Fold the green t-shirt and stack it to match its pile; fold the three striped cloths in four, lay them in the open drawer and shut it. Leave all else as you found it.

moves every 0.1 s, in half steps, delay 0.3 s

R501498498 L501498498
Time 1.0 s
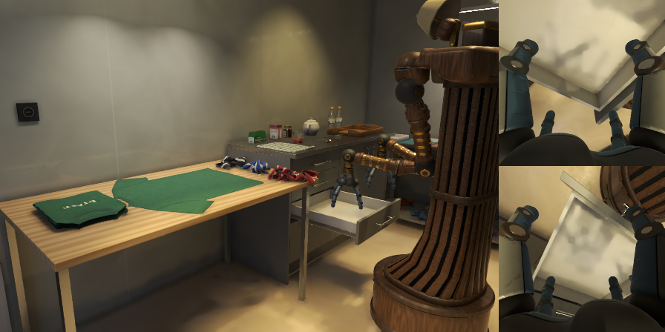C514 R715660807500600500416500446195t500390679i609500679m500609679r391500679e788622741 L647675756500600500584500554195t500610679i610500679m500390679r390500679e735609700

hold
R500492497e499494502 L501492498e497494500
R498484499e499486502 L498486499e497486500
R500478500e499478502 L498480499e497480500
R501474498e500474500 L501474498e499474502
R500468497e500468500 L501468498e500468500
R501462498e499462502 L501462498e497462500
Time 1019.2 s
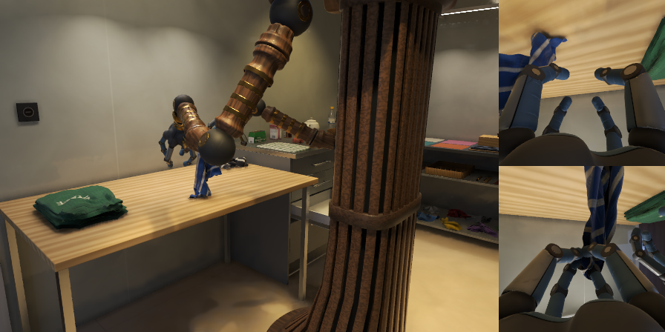C514 R455563663426552542433439457000t500492675i511499676m500511676r489499676e603564614 L420582628477584548462538415075t500548679i547500679m500453679r453500679e477547501

hold
R503496500 L503496495
R502480501 L503492475504508501500
R502464501502500501500 L505488455510516503500
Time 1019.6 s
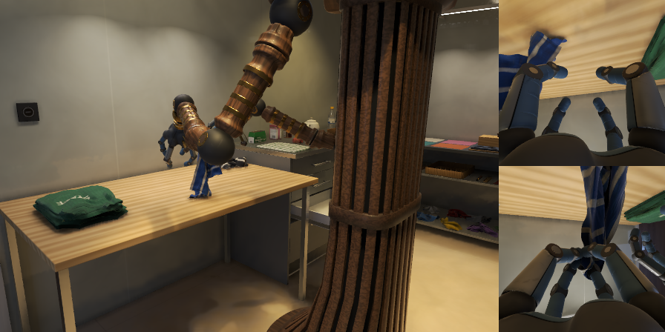C514 R455563663426552542433439457000t500492675i511499676m500511676r489499676e603564614 L420582628477585548462538415079t500550679i550500679m500451679r450500679e477547501

R502458501503500502500 L506486443512518504500
R502458501502500504500 L507486441510518503500
R499458504502500504500 L506486443510518503500
R499458504502500504500 L504486446510518503500
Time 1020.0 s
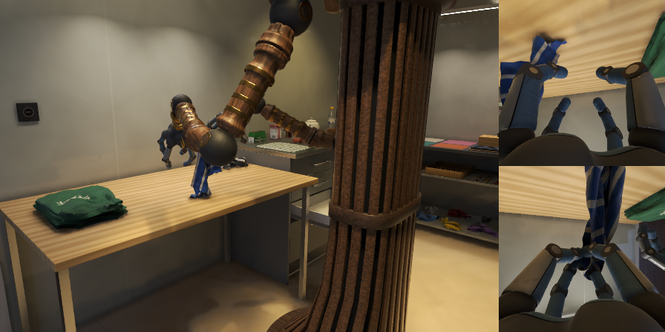C514 R455560664425552542434439456000t500492675i511499676m500511676r489499676e602564614 L420580623479582552457540419079t500550679i550500679m500451679r450500679e480547495

R499460504 L504486446510518503500
R500460503500500503500 L507486446510518503500e520480443
R500458503502500504500 L507486446512518501500e520480448
R500458503502500504500 L505486447512518501500t500499500i499500500m500501500r502500500
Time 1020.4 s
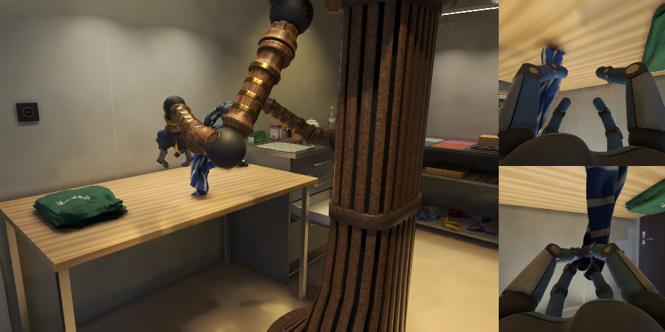C514 R454550664424549543435438455000t500492675i511499676m500511676r489499676e599564615 L421577610484577562446545429079t500550679i550500679m500451679r450500679e485544480

R500456503503500507500 L509488463513516502500r501500500
R500454503504500508500 L517490480514516500500t500498500i498500500m500502500r502500500
R502452504504500508500 L521492488516514499500t500497499i495500499m500505499r505500499
R502452504504500508500 L521492488516514499500t500498500i498500500m500502500r502500500
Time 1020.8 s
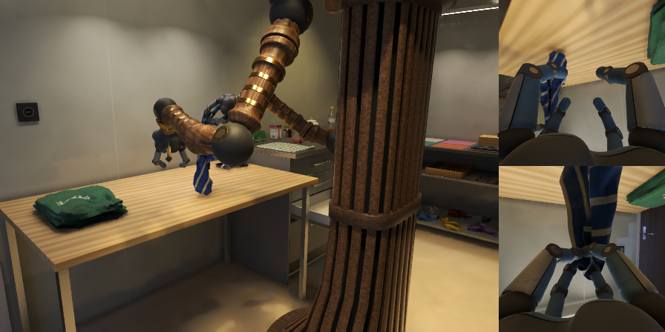C514 R454543665423547543436438455000t500492675i511499676m500511676r489499676e595563615 L422575600491572569437549440079t500550679i550500679m500451679r450500679e491540467

R500452503506500509500 L522492486516514499500t500497499i495500499m500504499r505500499
R500452503506502509500 L520490485516514499500t500499500i499500500m500500501r500501500
R500454503504502508500 L519490487516514499500t500498499i496500499m500504499r505500499
R500454503504500508500 L519490487514514500500t500499501i500500501m500500501r500500501
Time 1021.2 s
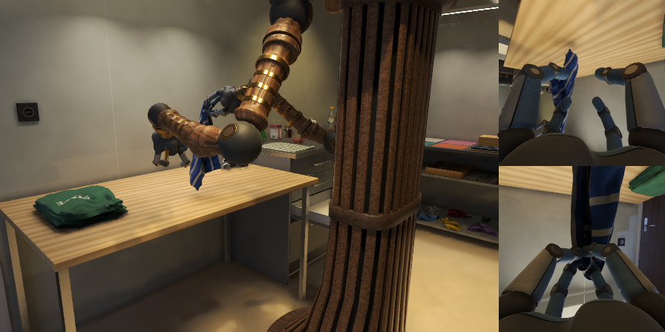C514 R453531666420541544440435452000t500492675i511499676m500511676r489499676e592563615 L426572595500562578430556456073t500547678i546500678m500454678r454500679e496538462

R500452503506500509500 L521492488514514500500t500499500i497500499m500503499r503500499
R502456504504500508500 L521492488513512499500t500494498i491500497m500509497r509500497
R503474502501500506500 L513494492508508499500t500500501i501500500m500499500r499500500
R504490501 Lt500501501
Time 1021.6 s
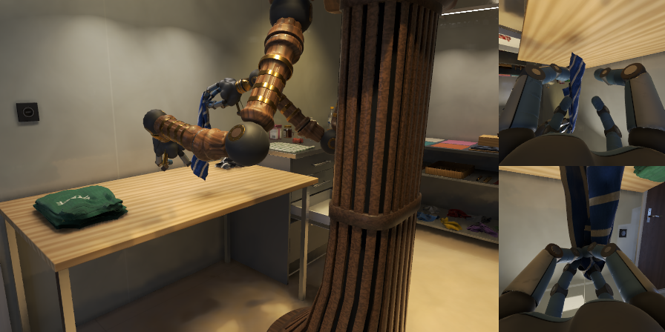C514 R452521666418535546444434450000t500492675i511499676m500511676r489499676e589562616 L430570592508552585426560470069t500545678i544500678m500456678r457500678e500539461

hold
hold
hold
R503498500
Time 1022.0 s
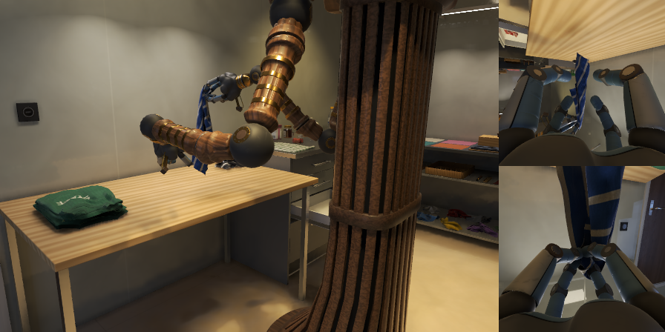C514 R452514667417531547447432449000t500492675i511499676m500511676r489499676e587561616 L433569591514547587425562479066t500544679i542500678m500458678r458500678e502540461

hold
hold
hold
hold
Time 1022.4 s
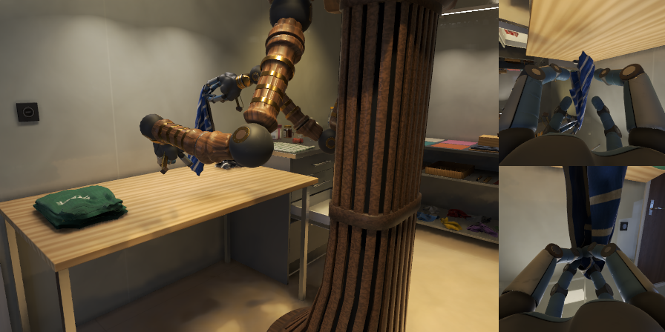C514 R452514667417530547447432449000t500492675i511499676m500511676r489499676e587561616 L433569591514547587425562479069t500544679i544500678m500455678r456500679e502540461

hold
hold
hold
hold
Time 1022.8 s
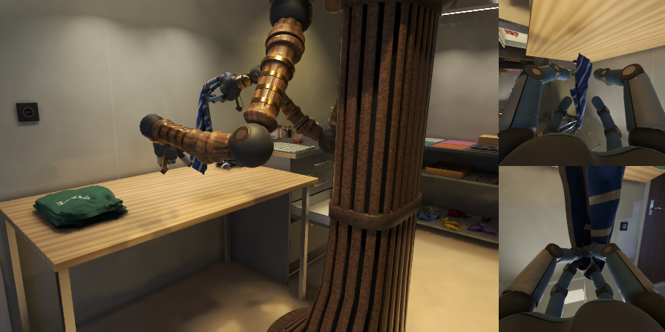C514 R452514667417530547447432449000t500492675i511499676m500511676r489499676e587561616 L433569591514547587425562479069t500544679i544500678m500455678r456500679e502540461

hold
hold
hold
hold
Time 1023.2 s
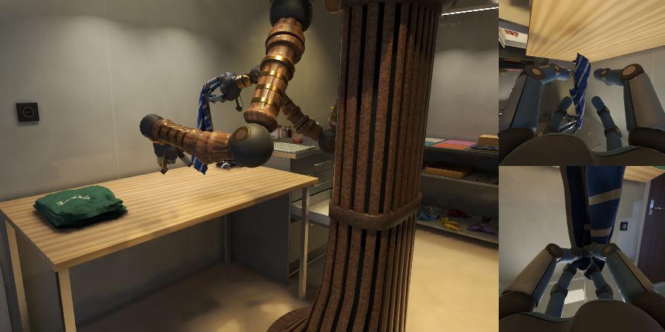C514 R452514667417530547447432449000t500492675i511499676m500511676r489499676e587561616 L433569591514547587425562479069t500544679i544500678m500455678r456500679e502540461

hold
hold
hold
hold
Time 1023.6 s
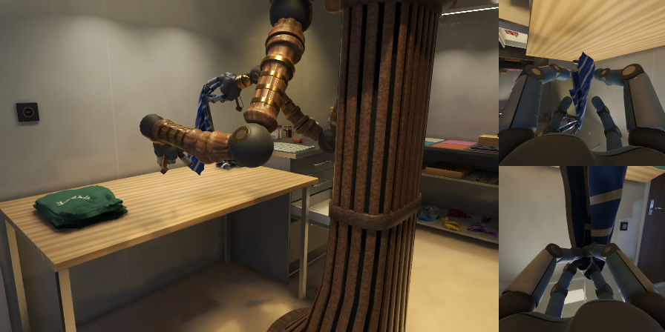C514 R452514667417530547447432449000t500492675i511499676m500511676r489499676e587561616 L433569591514547587425562479069t500544679i544500678m500455678r456500679e502540461

hold
hold
hold
hold
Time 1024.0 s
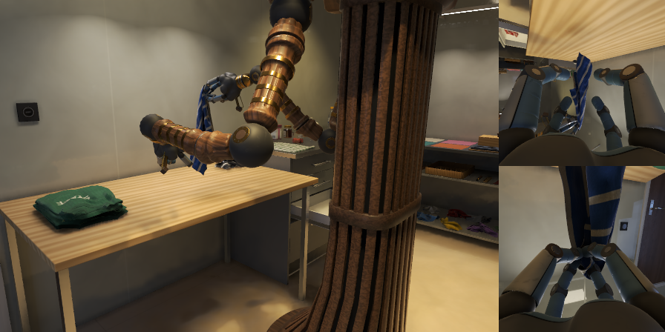C514 R452514667417530547447432449000t500492675i511499676m500511676r489499676e587561616 L433569591514547587425562479069t500544679i544500678m500455678r456500679e502540461

hold
hold
hold
hold
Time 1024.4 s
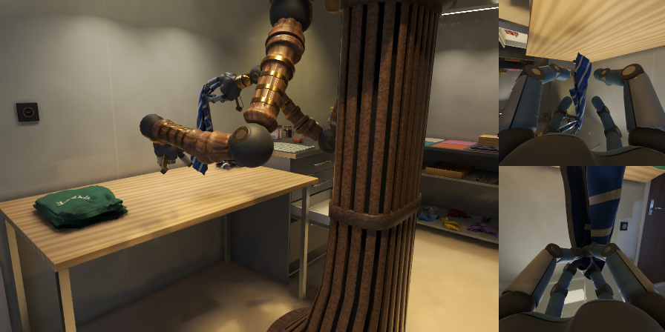C514 R452514667417530547447432449000t500492675i511499676m500511676r489499676e587561616 L433569591514547587425562479069t500544679i544500678m500455678r456500679e502540461

hold
hold
hold
hold
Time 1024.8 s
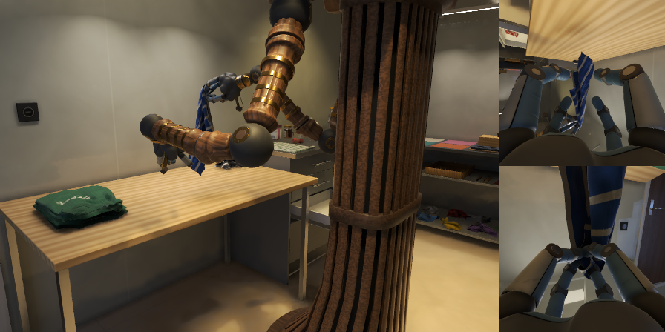C514 R452514667417530547447432449000t500492675i511499676m500511676r489499676e587561616 L433569591514547587425562479069t500544679i544500678m500455678r456500679e502540461

hold
hold
hold
hold
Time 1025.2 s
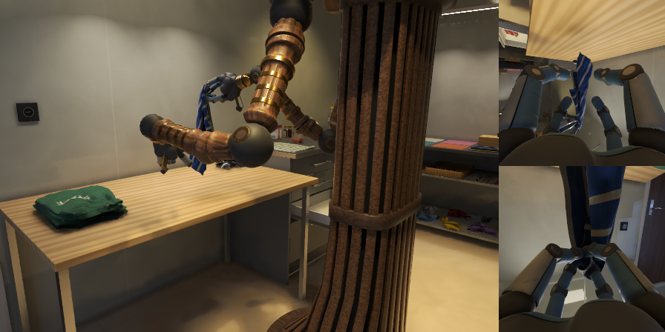C514 R452514667417530547447432449000t500492675i511499676m500511676r489499676e587561616 L433569591514547587425562479069t500544679i544500678m500455678r456500679e502540461

hold
hold
hold
hold
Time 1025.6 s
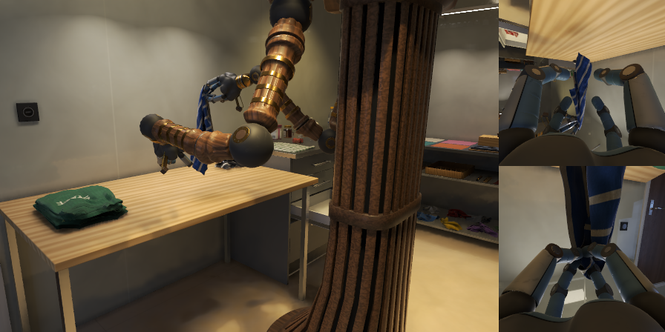C514 R452514667417530547447432449000t500492675i511499676m500511676r489499676e587561616 L433569591514547587425562479069t500544679i544500678m500455678r456500679e502540461

hold
hold
hold
hold
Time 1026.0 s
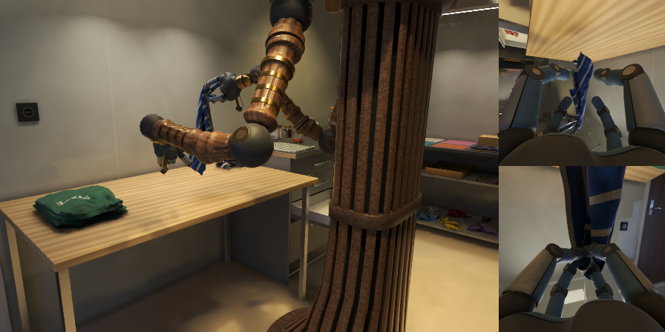C514 R452514667417530547447432449000t500492675i511499676m500511676r489499676e587561616 L433569591514547587425562479069t500544679i544500678m500455678r456500679e502540461

hold
hold
hold
hold
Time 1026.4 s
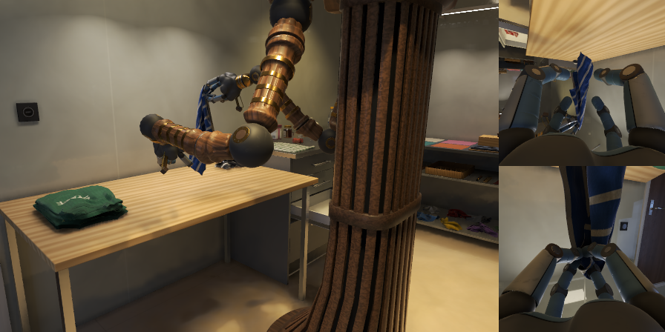C514 R452514667417530547447432449000t500492675i511499676m500511676r489499676e587561616 L433569591514547587425562479069t500544679i544500678m500455678r456500679e502540461

hold
hold
hold
L520494517500494500500
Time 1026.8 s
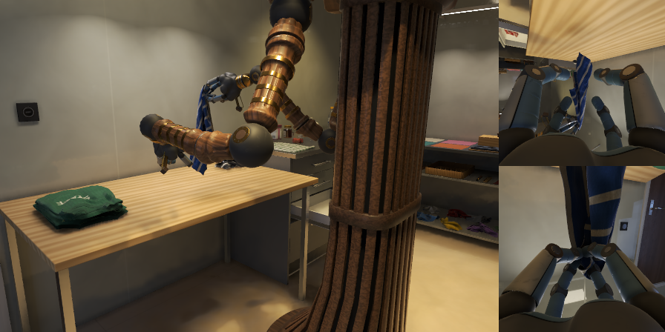C514 R452514667417530547447432449000t500492675i511499676m500511676r489499676e587561616 L433569591514547587425562479069t500544679i544500678m500455678r456500679e502540461

L537490531500488500500
L544488538500484500500
L542488537500484500500e532508500
L541488536500486500500e526508501
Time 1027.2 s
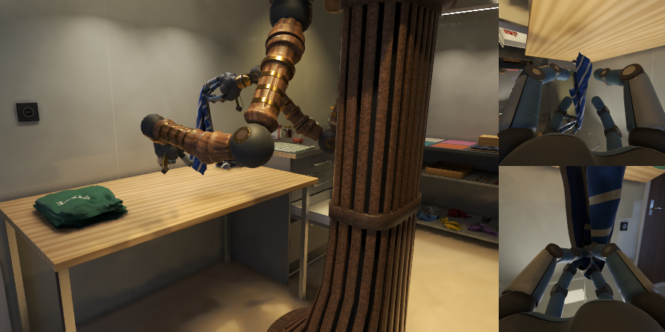C514 R452514667417530547447432449000t500492675i511499676m500511676r489499676e587561616 L434569592512547588425563477069t500544679i544500678m500455678r456500679e503540461

L541490536500486500500e528512505
L541490536500486500500
L541488536500486500500
L542488537500486500500
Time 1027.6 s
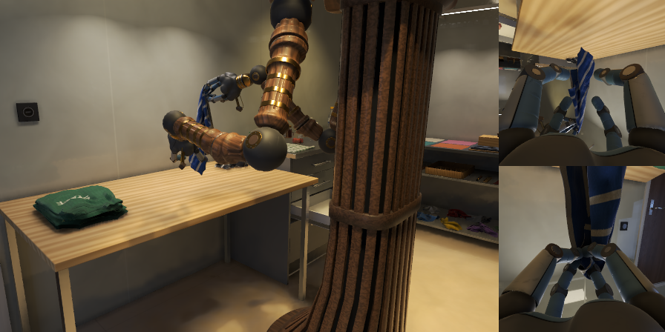C514 R452514667417530547447432449000t500492675i511499676m500511676r489499676e587561616 L443567601502547588429563468069t500544679i545500678m500455678r456500679e511542461

L542490537499484502500
L542490537499484502500
L539488535500486500500
L524492522
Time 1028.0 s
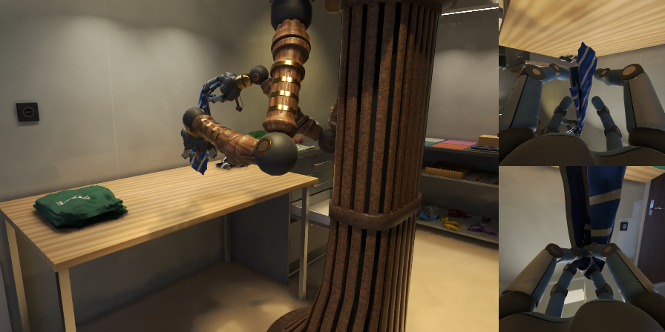C514 R452514667417530547447432449000t500492675i511499676m500511676r489499676e587561616 L449565608493547588432563462069t500544679i545500678m500455678r456500679e518546464

hold
hold
hold
hold
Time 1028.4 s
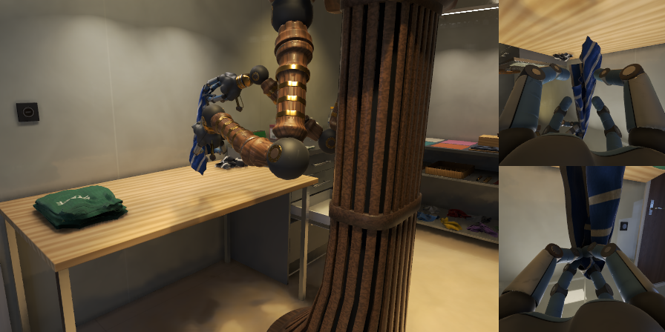C514 R452514667417530547447432449000t500492675i511499676m500511676r489499676e587561616 L457563616483547587437562454069t500544679i545500678m500455678r456500679e525550469

hold
hold
hold
L503498500
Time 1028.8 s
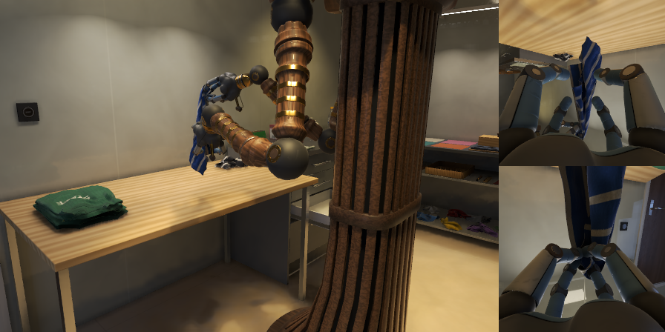C514 R452514667417530547447432449000t500492675i511499676m500511676r489499676e587561616 L457563616483547587437562454069t500544679i545500678m500455678r456500679e525550469

hold
hold
hold
hold
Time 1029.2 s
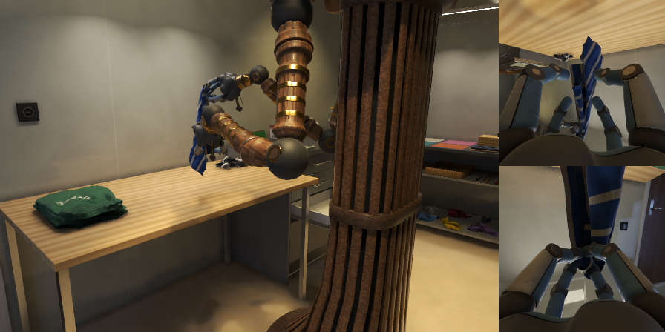C514 R452514667417530547447432449000t500492675i511499676m500511676r489499676e587561616 L457563616484547587437562454069t500544679i545500678m500455678r456500679e525550469

hold
hold
hold
hold
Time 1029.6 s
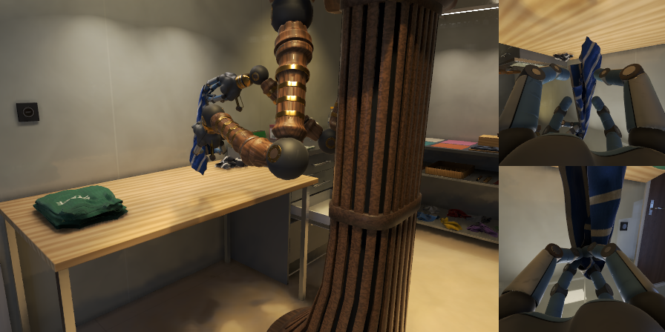C514 R452514667417530547447432449000t500492675i511499676m500511676r489499676e587561616 L457563616484547587437562454069t500544679i545500678m500455678r456500679e525550469

hold
hold
hold
hold
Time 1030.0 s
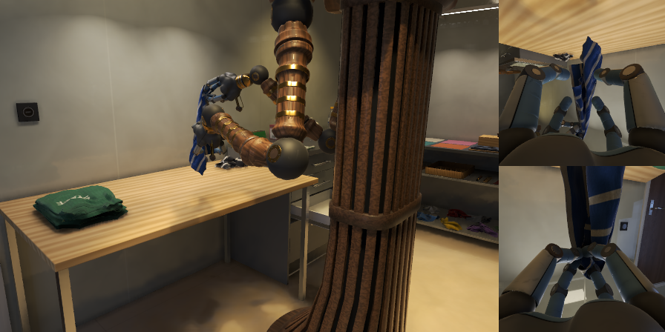C514 R452514667417530547447432449000t500492675i511499676m500511676r489499676e587561616 L457563616484547587437562454069t500544679i545500678m500455678r456500679e525550469

hold
hold
hold
hold
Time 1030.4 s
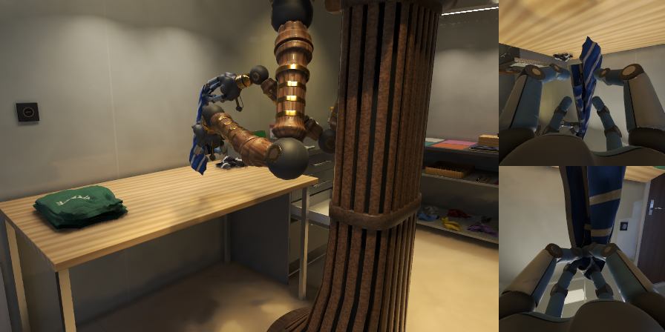C514 R452514667417530547447432449000t500492675i511499676m500511676r489499676e587561616 L457563616484547587437562454069t500544679i545500678m500455678r456500679e525550469

hold
L511500513507488505500
L518502523514476508500t500499500
L522500528516474509500i499500500m500501500
L522498528516474509500
L519500528516474509500
L519500528516474509500r501500500e575510539
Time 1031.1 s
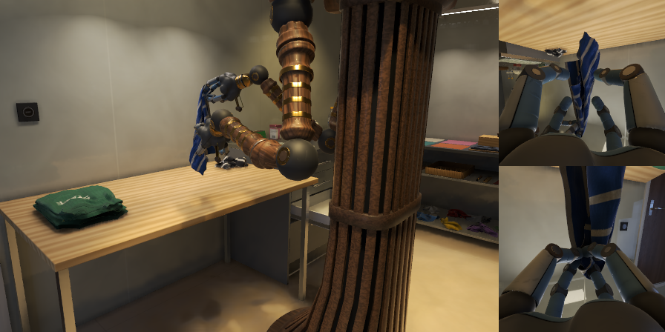C514 R452514667417530547447432449000t500492675i511499676m500511676r489499676e587561616 L459563619472540587440563451069t500544679i545500678m500455678r456500679e532551470

L519500526514476508500e570508540
L520500524513478506500e569506544
L517500522513480506500e567504547
L513498519510484507500e562500547
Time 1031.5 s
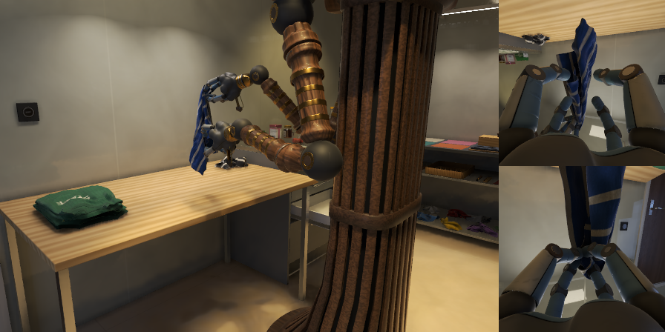C514 R452514667417530547447432449000t500492675i511499676m500511676r489499676e587561616 L462563625453527584446566448068t500543679i544500678m500456678r456500679e548553477

L513500516508486506500e561498548
L512500514508488503500e552498544
L509500509506492502500e522500521
L503498502502498501500e491502499
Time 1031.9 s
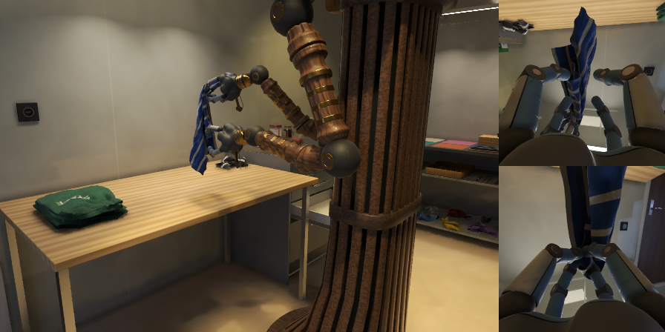C514 R452514667417530547447432449000t500492675i511499676m500511676r489499676e587561616 L464562630440518578450568446068t500543679i544500678m500456678r457500679e564553488

Le481502489
Le479504488
Le479504488
Le479504488
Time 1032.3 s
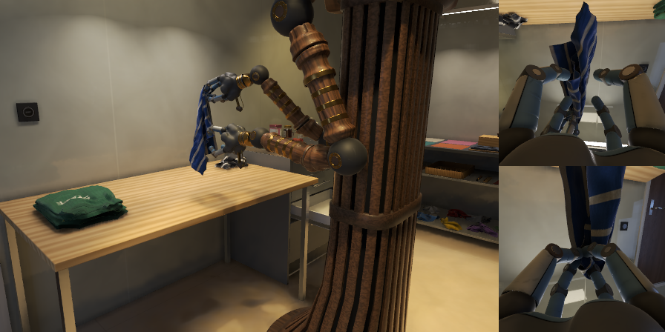C514 R452514667417530547447432449000t500492675i511499676m500511676r489499676e587561616 L465562632436515575452569446068t500543679i544500678m500456678r457500679e570553493

Le478502489
Le478502489
Le478504489
Le476504488
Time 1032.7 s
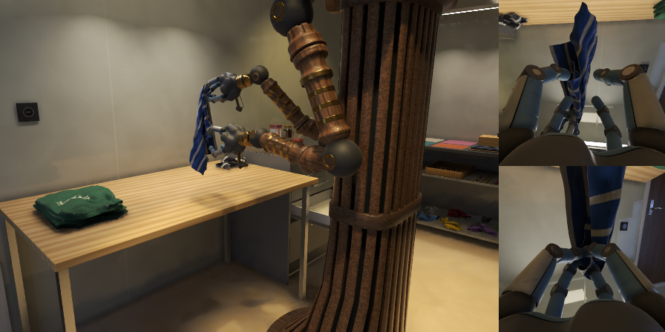C514 R452514667417530547447432449000t500492675i511499676m500511676r489499676e587561616 L465563631436515575452569446068t500543679i544500678m500456678r457500679e565554490

Le475502487
Le474502489
Le474502489
Le474502489
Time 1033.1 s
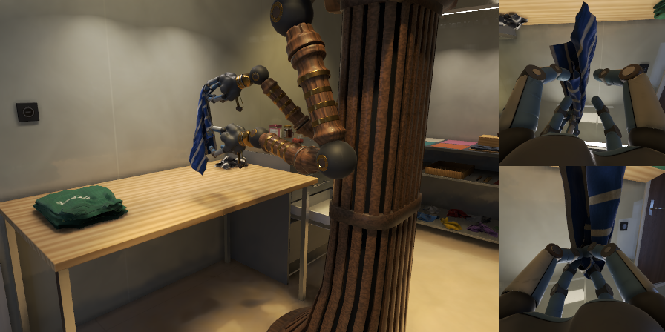C514 R452514667417530547447432449000t500492675i511499676m500511676r489499676e587561616 L465563631436515576452569446068t500543679i544500678m500456678r457500679e561554487

Le474502489
Le471502489
Le469502488
Le468500490
